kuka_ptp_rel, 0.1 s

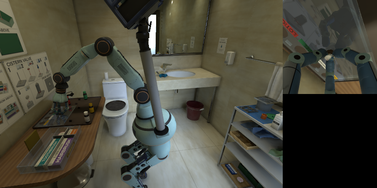R joints 6 17 99 11 37 -131, 538 -28 33, 28 7 -96, -46 88 -7, 16, tips 0 -16 146, 14 9 146, -13 8 146. Torso joints 156. Base. Camera 72 838 516, -11 -90 -41, -99 13 -2

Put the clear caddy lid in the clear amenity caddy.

PTP_REL {A1 -0.04, A2 -0.55, A3 -0.29, A4 -0.22, A5 0.81, A6 0.30}
GRIP(1.1)
